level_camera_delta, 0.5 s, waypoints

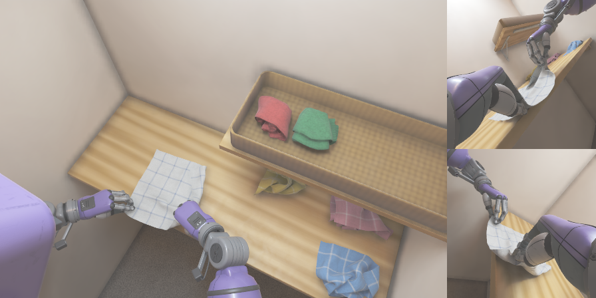R -154 886 280, -27 92 30, -62 -40 68, 0, tips 16 44 124, 22 54 127, 4 46 124, -12 47 122. L -325 928 329, 61 77 20, -73 64 -24, 0, tips 12 -41 125, 17 -52 126, 3 -49 125, -13 -47 122. Base. Camera 1748, -4 87 49, 100 5 0

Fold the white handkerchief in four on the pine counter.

R530473485507511506501t506541472i496469483m501489493r500500500 L524439506500505500500t505474490i502516494m501505497r500499500 B500500500
